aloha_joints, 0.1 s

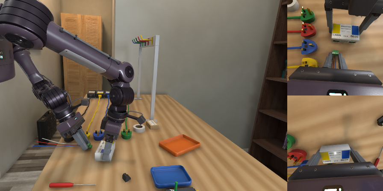R joints 95 31 -123 69 -70 24 -36, 530 -249 21, -20 6 -98, -27 -96 0, 89. L joints 29 -7 -70 84 2 -82 53, 447 -197 17, 50 -14 -86, -28 -96 0, 19. Torso joints 708. Camera 487 -835 364, 26 94 -23, 96 -26 5
[0.510, -0.114, -1.218, 1.464, 0.043, -1.427, 0.932, 0.17, 1.657, 0.540, -2.141, 1.207, -1.222, 0.416, -0.628, 0.81, 0.708]

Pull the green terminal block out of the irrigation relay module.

[0.510, -0.115, -1.219, 1.461, 0.044, -1.426, 0.933, 0.33, 1.657, 0.541, -2.140, 1.208, -1.220, 0.415, -0.627, 0.96, 0.708]
